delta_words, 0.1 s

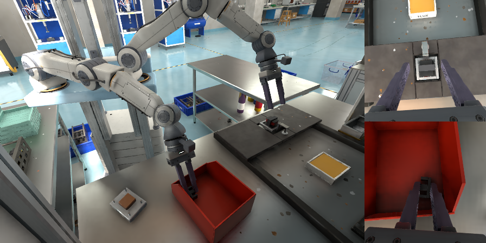R 5 494 341, 25 85 -47, -89 0 -46, 19. L 361 369 636, 24 87 -43, -87 0 -49, 60. Camera 521, -3 57 82, 100 5 0

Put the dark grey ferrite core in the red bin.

R down 1 tipaway 0 close 18 L right 0
